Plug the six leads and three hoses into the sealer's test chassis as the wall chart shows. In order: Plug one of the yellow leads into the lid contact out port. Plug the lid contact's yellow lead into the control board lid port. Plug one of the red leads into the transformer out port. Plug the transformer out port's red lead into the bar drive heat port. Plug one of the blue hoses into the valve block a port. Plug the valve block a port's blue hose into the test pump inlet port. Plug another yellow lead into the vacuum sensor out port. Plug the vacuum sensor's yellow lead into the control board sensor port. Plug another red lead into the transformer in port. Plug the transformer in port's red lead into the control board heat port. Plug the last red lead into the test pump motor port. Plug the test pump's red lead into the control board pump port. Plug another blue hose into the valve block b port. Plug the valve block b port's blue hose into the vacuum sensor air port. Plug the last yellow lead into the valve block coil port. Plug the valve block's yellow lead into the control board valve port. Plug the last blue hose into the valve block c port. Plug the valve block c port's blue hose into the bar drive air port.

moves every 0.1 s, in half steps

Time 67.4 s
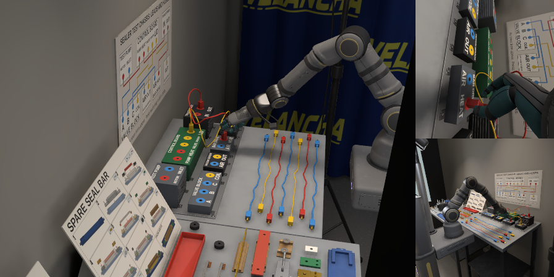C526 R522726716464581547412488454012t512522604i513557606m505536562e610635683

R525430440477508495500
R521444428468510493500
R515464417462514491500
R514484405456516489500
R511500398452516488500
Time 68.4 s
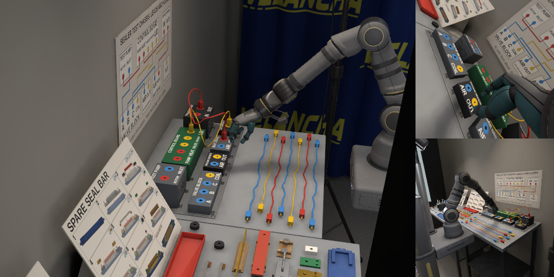C526 R529719681479598504404480479012t512522604i513557606m505536562e622627679

R513518391450516487500
R513518391450516489500
R514518393448516489500
R513516391448518489500
R514518393448518489500
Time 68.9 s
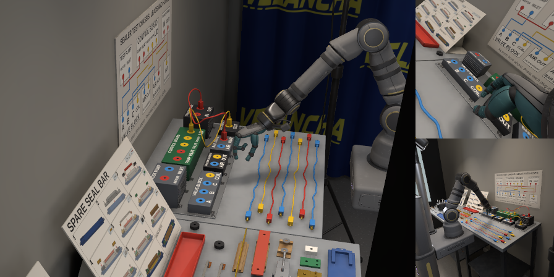C526 R531722659485595474401484496012t512522604i513557606m505536562e620628677

R513518391450518489500
R514520393450516489500
R512520395453516490500
R514528401455516489500
R514536405457516491500
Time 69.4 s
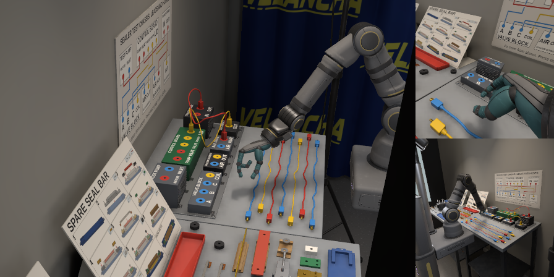C526 R534726638487584447401492511012t512522604i513557606m505536562e615630674

R511546417462514491500
R510550432468510493500
R506544452478508497500
R505534469487504498500
R503522482
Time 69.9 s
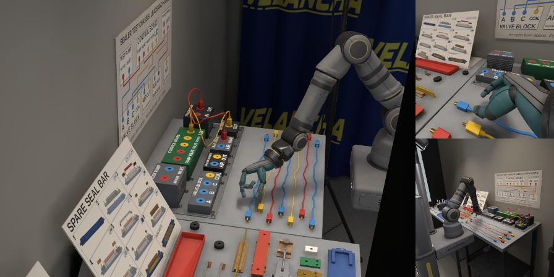C526 R536734624486572432402499519012t512522604i513557606m505536562e606636671

R501512491496502499500
hold
hold
hold
hold
R499502496t500501500i500497499
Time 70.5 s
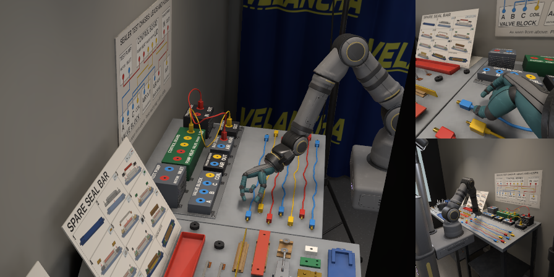C526 R536735623486571431402500520012t512522604i513557606m505536562e605637671

R498504488t501508498i501490497m500500499
R496510474t500501500i500497499m500501500
R494516462t501508498i501492498m500500499
R492522456t501514496i502487496m500500497
R493524458t502518493i503483493
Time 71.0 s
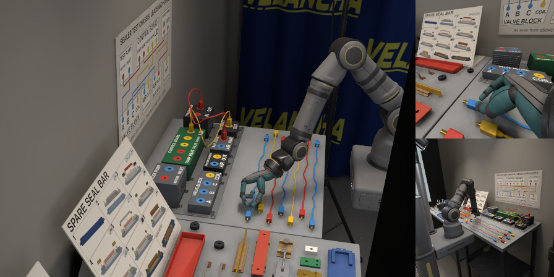C526 R535738617486571431402500520000t514533601i515543602m506536560e603639668

R494526468t500494502i499509502m500500502
R498524480t499492504i498508504e483520478
R499520490t499495504i498505504e487516485
R501522496t497498502i499500501e488514489
Rt495500502i501495500e489512493
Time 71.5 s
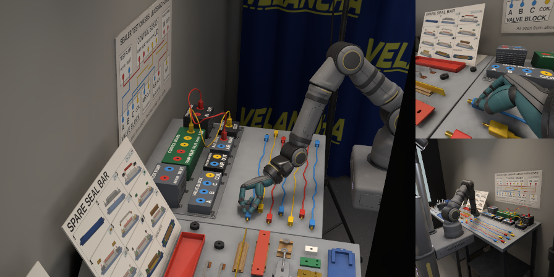C526 R534740614485570430402499520000t520533603i513550606m506536563e600642665

Rt493501501i500499499
Ri500499500
Rt492502501
Rt491502501
Rt491500499i501494498m500500499
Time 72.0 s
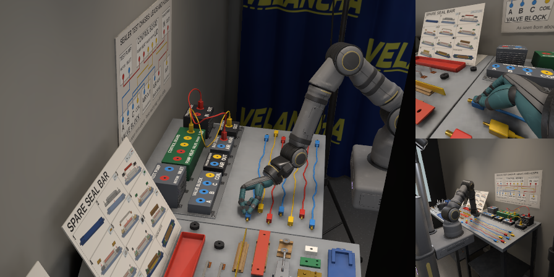C526 R534741614485570430402499520000t523537604i513551606m506536563e599642665

Rt493503498i502490497
R499512498t492498499i501494498
R502508499t491491501i500501499
R502506499t490486502i499507500
R502504499t490484502i499508500
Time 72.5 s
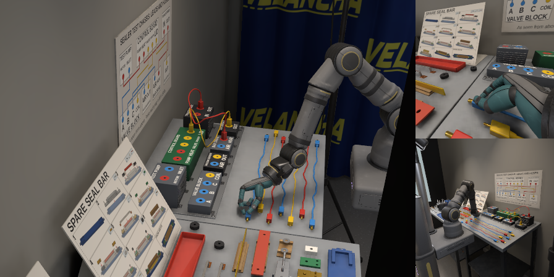C526 R534741614485570430402499520000t523535602i513553605m506536562e599643665

Rt488482502
Rt487482502i500503500
Rt485485501
Rt497498501
R501496502t502504500i500499500
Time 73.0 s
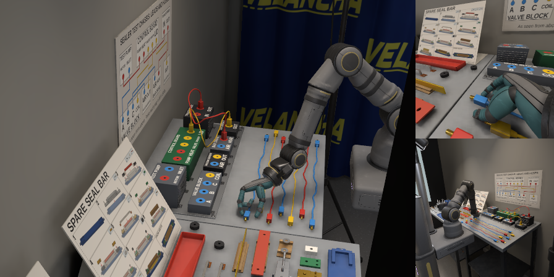C526 R534742614486571431402500520018t509517604i513557605m506536562e599643664

Rt504506500
R501498502
R502496506
R502494514
R505488523m500500501
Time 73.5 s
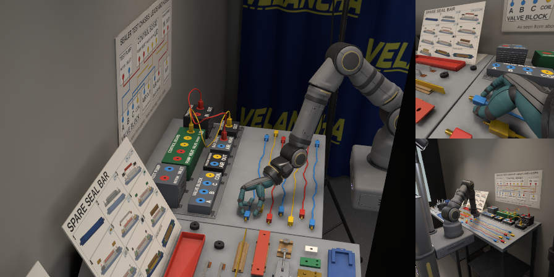C526 R534741614486571431402500520012t513521604i513556605m506536562e600642665

R507484534
R508480539499500498500
R509478541501500497500
R507482534
R505486523
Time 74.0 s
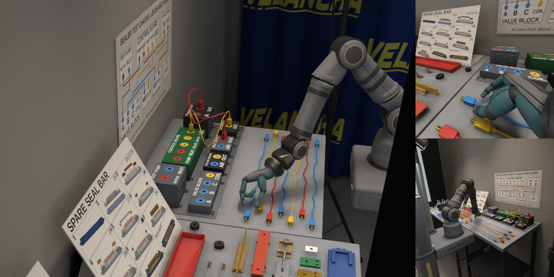C526 R536738621486571431402501520012t513522604i513556605m506536563e603639669

R503492516
hold
R500496506
hold
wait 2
R498502494t500502500i500499500
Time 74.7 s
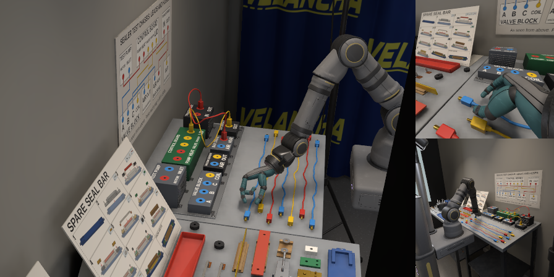C526 R536737622487571431402501520012t513522604i513556605m506536563e604638670

R495506485500502500500t500505499i500495499m500500499
R492512469498506501500t500501500i500499500
R489516459499508503500t501505499i501494499
R489522459t501512497i502488496m500500498
R490526470501506502500t500500501i500499501m500500501
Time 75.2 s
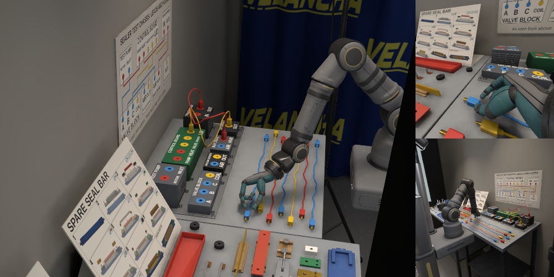C526 R535739617484571431403500523003t513528603i514550604m506536561e602640666

R494524483t499500501i499500501
R499522492t499498502i499504503
Rt500502501i499503503
Rt500498500
Ri499503503
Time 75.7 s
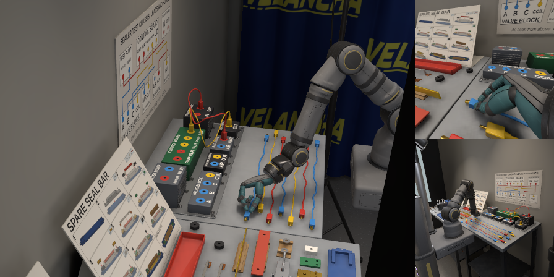C526 R533740616481570431403498525000t513528605i515541603m506536563e600641664

Ri499502502
Ri499502502
Rt500506499i499502501m500500499
Rt500511498i500499499m500500498
Rt500507498i499504500m500500499
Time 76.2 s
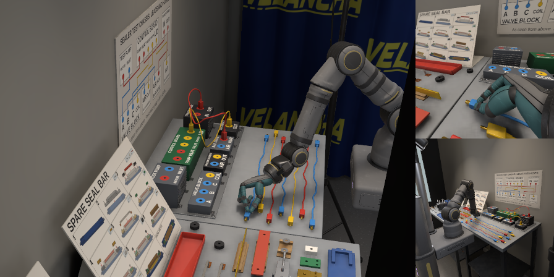C526 R533740615481570431403498525000t514528604i515538603m506536562e600642664

R505518496t499499500i498513502
R505516496t499493501i498518503m500500501
R503514497t498492501i497519503
R502512499t498491501i497521504
Ri497522504
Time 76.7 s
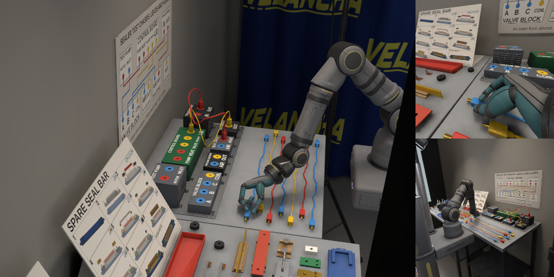C526 R534740615482571432403499524004t513523605i515543601m506536562e600641664

Rt500499500i496524505
Ri496525505
Ri495525504
Ri499505501
Ri501491499
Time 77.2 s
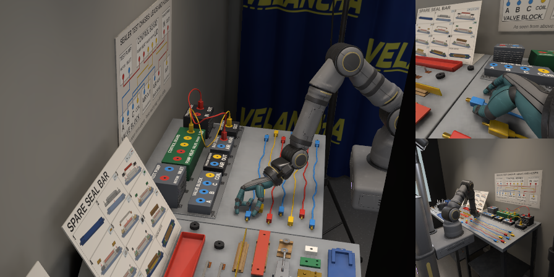C526 R534742615483571432403500524019t513522605i511570606m506536562e600642663

R505494509i502488499
R506492517499500498500i502491499
R509486529i501496500
R512482536499500496500i500498500
R512482536
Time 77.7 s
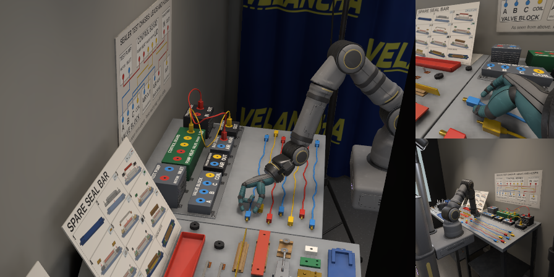C526 R535740618483571432403501524013t513522605i513557606m506536562e601640666

R512484530
R507488523
hold
hold
R501498504
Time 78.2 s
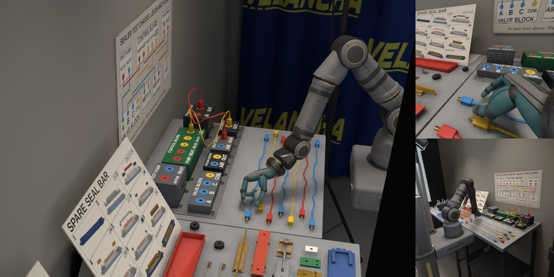C526 R536738622484571432403502524012t513522605i513557605m506536562e604638668

hold
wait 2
R498502494500498500500
R495504485
R490508470501494502500
R487514460501494502500
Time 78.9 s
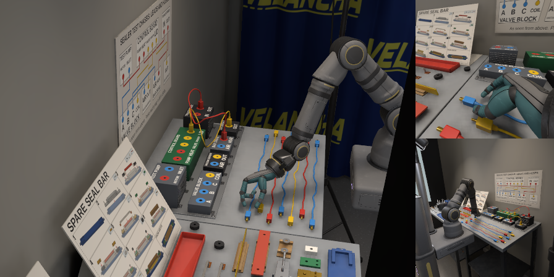C526 R536738619485571431403501523012t513522605i513557605m506536562e603639668

R489520459501494502500
R491522467t500503500i500497500
R495520478t500505500i500495500
R496514489i500495500
R498510494t500505500i501494500
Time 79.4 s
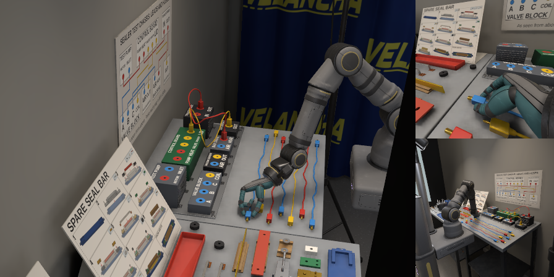C526 R534742614486571431402501521006t513526605i513553606m506536562e599643665

Rt500505500i501494500
Rt499501500i500499500
Rt500509497i501491497m500500499
Rt501517493i503483493m500500497
Rt502523490i504478489
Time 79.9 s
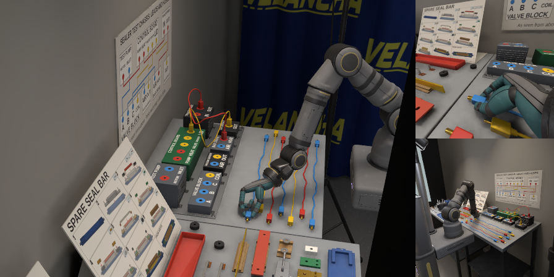C526 R534743614486571431402500521003t514528604i514550605m506536561e599643664

Rm500500497
R501492502t501516495i502484494m500500497
R500484500504498501500t500510497i501490497
R498468501509498501500m500500497
R496454499517496501500
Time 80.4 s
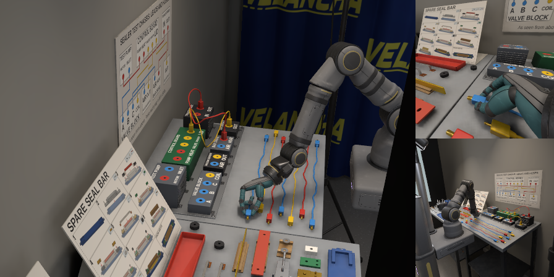C526 R534740614486573433402500520003t513528604i514551606m506537556e600642664

R490446501525496498500m500500497
R485444500533494498500
R475450502539494498500
R469456502546492498500m500501498
R463462502550490499500
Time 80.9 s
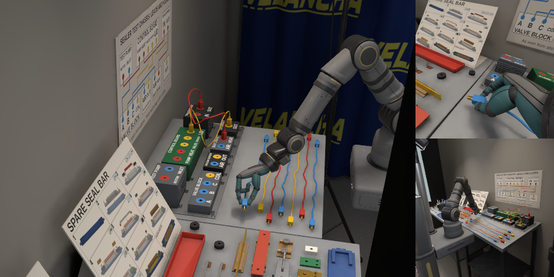C526 R530732614489587451401497516003t513528604i514551606m506537553e608635658

R460466500550490499500t502512496i501486495
R458466501552490500500t502515495i502484494
R456468501552490500500t502517494i502482493
R456468501554490499500t502519493i503481492
R454470502554490499500t502521491i504479490
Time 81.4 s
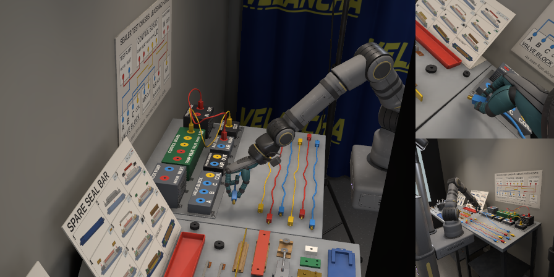C526 R523727616493598482400494507003t513528604i513550605m506538553e614636642

R456472501552490500500t503522491i505478490
R456472501552490500500i504478490
R456474501552490500500
R457476503553490502500
R457476503553490502500
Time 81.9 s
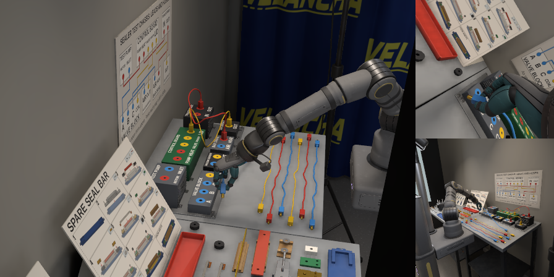C526 R514722617494599516400494498003t514528604i514550605m506538553e614644630

R457478503553490502500
R455478504554492499500t502519493i503481492
R455480504554492499500t502521491i503479490
R457482503552492500500t502522490i504478490
R459490505550490499500t501520492i504480492
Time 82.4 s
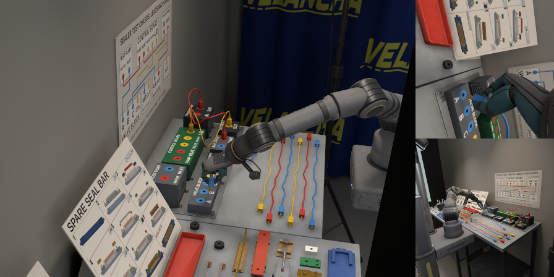C526 R506718618492587548401496491003t514529604i514550605m506538553e609656625

R464502505546492500500t502522491i504478490
R470520503540492500500t501516495i503484494
R476536504534494500500t500513496i502486495
R482546502525494500500t500510497i502489496
R488542502519496500500i500489496
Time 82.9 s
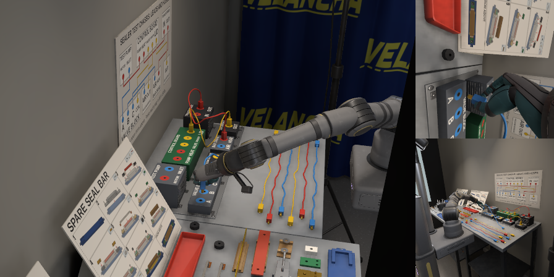C526 R501722619490573567401500486003t514528605i513550605m506538553e602669623

R492532502
R497518503506498500500
R499510503
hold
hold
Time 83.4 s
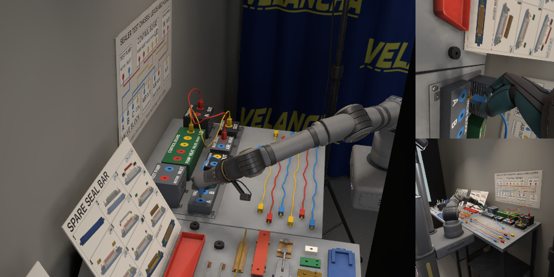C526 R500725619489571570401500484003t514528605i513550605m506538553e601674623

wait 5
R501498502
hold
hold
hold
R499506503512500498500
R499514503520500496500
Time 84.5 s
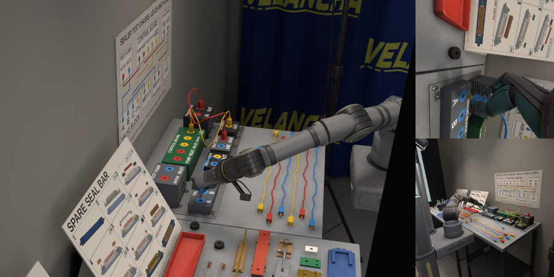C526 R500725619489570570401501484003t514528605i513550605m506538553e601674623

R499518503522500495500
R499516503
R501512502
R501510502
R501510502
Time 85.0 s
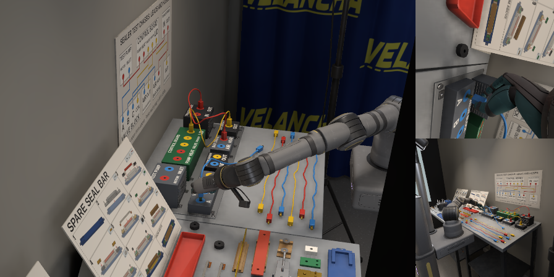C526 R500728619491563577401504485003t514528605i513550605m506538553e598681625

R501510502t499511496
hold
hold
hold
hold
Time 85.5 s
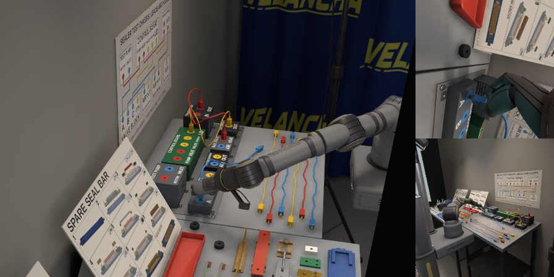C526 R500729619491563577401504485003t513528604i513550605m506538553e598682625

R503508503t501515495i503484494
R503514503t501516495
R506520504t501518493i503481492
R506524504t502521492i504478490
R504524505t503524490i505475488
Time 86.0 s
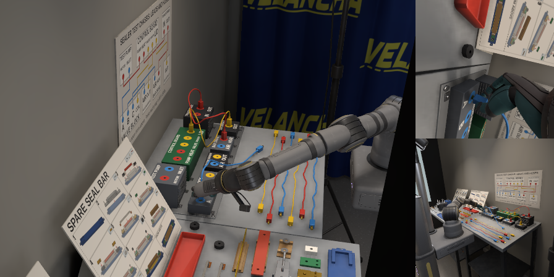C526 R500731620490563577401504485002t512529604i513551605m506538553e599682624

R503522503t504527488i506472485
R504520505t506529485i507469482
R506518506t507532483i508466479
R506516504
R505516503t508530484i508466480
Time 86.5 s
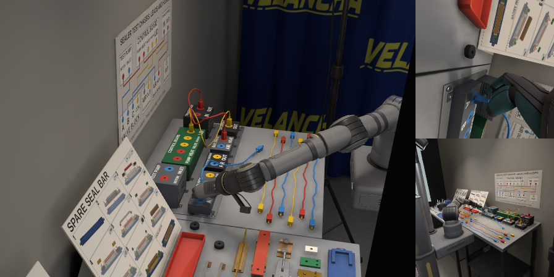C526 R500732620490563577401503484001t510531603i513551606m506538553e599682624

Rt507531483
R501512504
hold
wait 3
R499504504
R497498503t504524489i505473487
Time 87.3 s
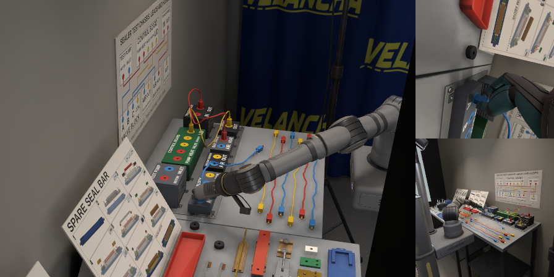C526 R500733619490563577401503485001t511530604i513551606m506538553e599683624

R497496503t501509497i501490497
R497496503t500499500i500501500
Ri500502500
Rt500499500i500502500
Rt500499500i500502500
Rt500495500i500505500m500500501
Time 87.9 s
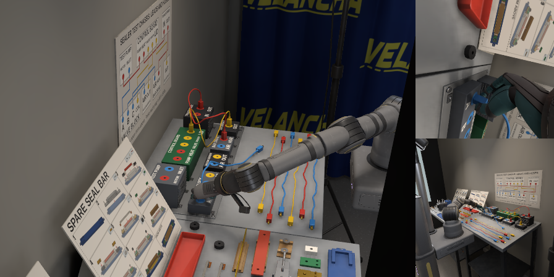C526 R500732619491563577401504485006t511527604i513554606m506538553e598683625

Rt501495500i500503500m500500502
Rt501495500m500499507
R501498502t501498500m500499507
R502492499m499499506
R505486496m499500504
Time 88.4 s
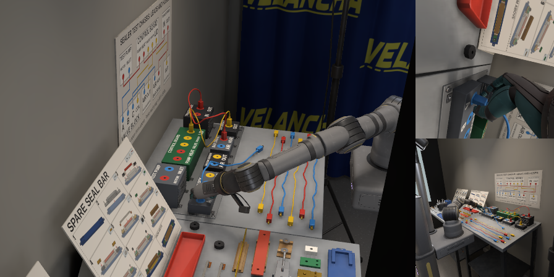C526 R500732620491563577401504485012t512522604i513557606m506536560e598683625

R511472488
R517458482
R524442477
R534430481500504500500
R540428500498508501500
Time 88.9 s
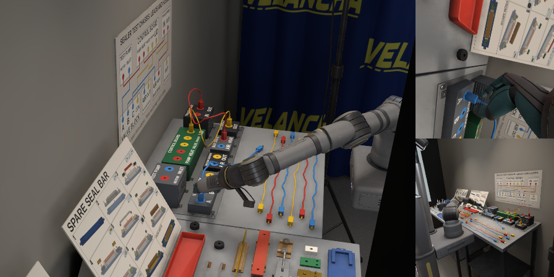C526 R503725616491563577401504485012t512522604i513557606m505536562e601677622

R546436525498512501500
R549454562498516501500
R551474593499520503500
R552490616497524503500
R553502626496526501500
